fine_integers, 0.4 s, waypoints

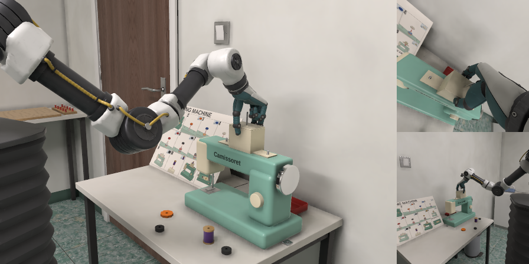R 580 -451 296, 0 0 -100, 94 -35 0, 53, tips 15 12 124, 23 80 125, 6 80 125, -9 40 59, -21 40 54. Base. Camera -429 -879 559, 84 49 -24, 51 -86 1
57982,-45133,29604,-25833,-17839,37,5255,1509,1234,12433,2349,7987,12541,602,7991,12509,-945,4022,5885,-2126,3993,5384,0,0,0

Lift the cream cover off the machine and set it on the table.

58010,-45130,32820,-25744,-18014,-2,3812,1699,3515,12047,2255,6821,12336,560,6835,12230,-1044,4197,5629,-2148,4172,5060,15,2,6
